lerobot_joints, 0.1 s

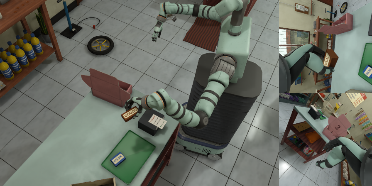R joints 54 46 -30 104 110 -88 3, 493 -101 969, 2 10 -100, 26 96 10, 44, tips 13 11 105, 18 67 105, 3 67 106. L joints 21 74 41 84 113 -114 -22, 434 621 1141, 33 41 -85, -78 62 0, 33, tips 12 -14 104, 17 -60 106, 3 -61 105. Torso joints 237. Base. Camera 218 1237 2180, 17 -57 -80, -95 -30 2
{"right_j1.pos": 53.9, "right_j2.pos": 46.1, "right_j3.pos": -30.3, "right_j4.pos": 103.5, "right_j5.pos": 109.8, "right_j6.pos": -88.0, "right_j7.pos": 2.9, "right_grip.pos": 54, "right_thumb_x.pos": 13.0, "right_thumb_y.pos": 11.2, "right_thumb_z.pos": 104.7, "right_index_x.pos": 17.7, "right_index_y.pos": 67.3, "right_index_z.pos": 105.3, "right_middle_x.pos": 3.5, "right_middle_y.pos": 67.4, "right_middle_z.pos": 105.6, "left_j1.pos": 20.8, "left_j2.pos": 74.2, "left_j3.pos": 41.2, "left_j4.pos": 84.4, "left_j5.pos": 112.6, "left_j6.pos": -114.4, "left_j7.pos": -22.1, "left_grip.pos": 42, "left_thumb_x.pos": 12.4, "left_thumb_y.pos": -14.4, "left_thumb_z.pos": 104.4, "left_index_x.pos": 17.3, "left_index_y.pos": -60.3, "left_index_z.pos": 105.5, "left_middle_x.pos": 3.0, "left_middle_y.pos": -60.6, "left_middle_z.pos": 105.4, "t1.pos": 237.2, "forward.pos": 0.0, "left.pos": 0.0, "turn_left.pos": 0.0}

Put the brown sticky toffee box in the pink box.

{"right_j1.pos": 53.9, "right_j2.pos": 46.1, "right_j3.pos": -30.3, "right_j4.pos": 103.5, "right_j5.pos": 109.8, "right_j6.pos": -88.0, "right_j7.pos": 3.0, "right_grip.pos": 53, "right_thumb_x.pos": 13.0, "right_thumb_y.pos": 11.4, "right_thumb_z.pos": 104.7, "right_index_x.pos": 18.1, "right_index_y.pos": 68.0, "right_index_z.pos": 105.2, "right_middle_x.pos": 3.5, "right_middle_y.pos": 67.6, "right_middle_z.pos": 105.2, "left_j1.pos": 25.6, "left_j2.pos": 74.5, "left_j3.pos": 32.0, "left_j4.pos": 88.9, "left_j5.pos": 107.4, "left_j6.pos": -108.7, "left_j7.pos": -15.9, "left_grip.pos": 24, "left_thumb_x.pos": 12.1, "left_thumb_y.pos": -27.4, "left_thumb_z.pos": 102.4, "left_index_x.pos": 17.0, "left_index_y.pos": -52.6, "left_index_z.pos": 104.1, "left_middle_x.pos": 3.3, "left_middle_y.pos": -55.5, "left_middle_z.pos": 104.1, "t1.pos": 237.0, "forward.pos": 0.0, "left.pos": 0.0, "turn_left.pos": 0.0}
